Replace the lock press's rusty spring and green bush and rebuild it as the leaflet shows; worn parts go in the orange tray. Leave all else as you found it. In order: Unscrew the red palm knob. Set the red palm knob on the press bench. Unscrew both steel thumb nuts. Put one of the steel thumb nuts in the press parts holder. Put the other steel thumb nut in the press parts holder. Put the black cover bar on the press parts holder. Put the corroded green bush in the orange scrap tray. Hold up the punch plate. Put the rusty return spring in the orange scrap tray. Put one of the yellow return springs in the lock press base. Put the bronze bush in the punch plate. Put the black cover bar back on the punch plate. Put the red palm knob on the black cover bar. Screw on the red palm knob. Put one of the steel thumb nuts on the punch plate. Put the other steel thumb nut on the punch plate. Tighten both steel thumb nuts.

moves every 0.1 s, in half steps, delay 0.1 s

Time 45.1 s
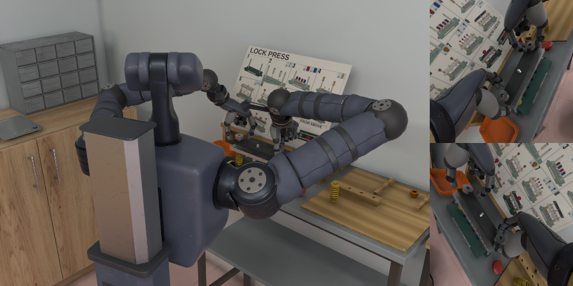C525 R546658579500600500528500596019t515530624i524564625m506563625r490540563l479540557e594600496 L518658608500600500403500478050t515486624i524421625m506421625r490460566l478461559e415625610

R500500500500436500500l500500498e519528465 L500476500
R499500498500422500500m500487495r500500497l500500498 L498464501500498500500
R499496498502424501500 L494454502500494500500
R500488500502452501500i497487496r500501497l500501498 L484452511500490500500
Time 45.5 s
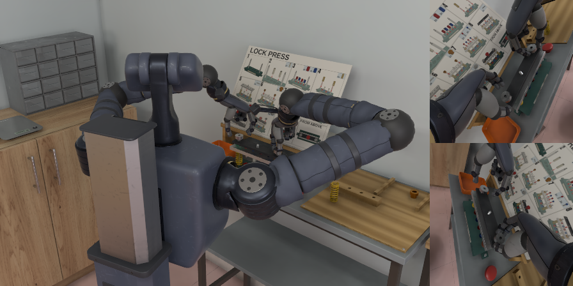C525 R546658579500600500489500599019t515529624i524563625m506563625r490540560l479540555e597606491 L518654608500600500403500477050t515486624i524421625m506421625r490460566l478461559e416623610

R499476498 L473456520500486500500
R503468495500504500500 L455464532500484500500
R510466491500514500500r500501498l500501498 L441476542500482500500e452488491
R525476478500524500500 L432486551500478500500e438494489
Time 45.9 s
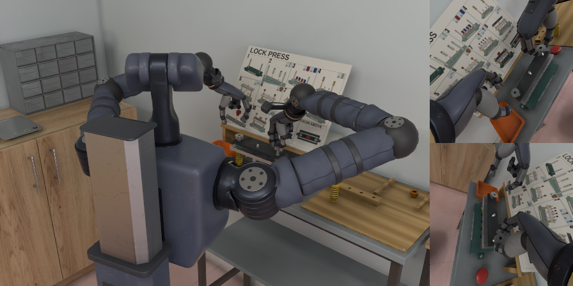C525 R547654579500600501470499595019t515529624i524564625m506563625r490541558l479541553e599608488 L512644612500600500405500468050t515486624i524421625m506421625r490460566l478461559e412619609

R539490464498532501500 L421490558500476500500e436504487
R548502457498536501500r499502499 L415494564500474500500e433508484
R549510454499538498500 L413496567501474502500e436504481
R550514456499538498500 L415496564501474502500
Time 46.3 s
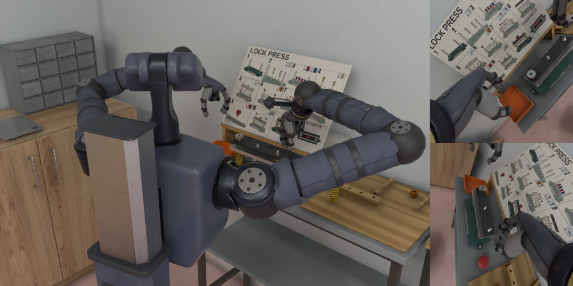C525 R554651572499600500491500600019t515529624i524564625m506563625r490542556l478541551e600608479 L495642625501600500413501451050t515486624i524421625m506421625r490460566l478461559e398619606

R548516457500538500500 L420494561500476500500
R548518457500538500500 L428496554500478500500
R549518454499538498500 L437498548501482502500
R549518454498538499500e499520454 L449498538501484502500
